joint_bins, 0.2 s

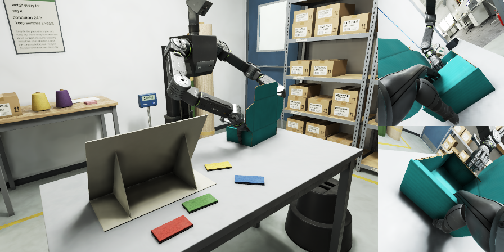R joints 44 44 -80 85 91 -39 -58, 440 -145 814, 0 -2 -100, 14 99 -2, 8, tips 14 28 104, 17 47 104, 4 50 104, -10 46 101, -23 48 92. L joints 46 38 -71 73 123 -57 -93, 471 100 886, -4 -34 -94, 11 93 -35, 81, tips 13 11 103, 18 -89 104, 3 -90 105, -11 -89 102, -23 -85 87. Torso joints 842. Base. Camera 959 -1264 1281, -59 75 -29, 80 60 -5

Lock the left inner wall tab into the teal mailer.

128 128 128 128 128 128 128 0 128 128 128 128 128 128 128 128 128 128 128 128 128 128 128 128 128 128 128 128 128 128 255 128 128 128 128 128 128 129 128 128 128 128 128 128 128 128 128 128 128 128
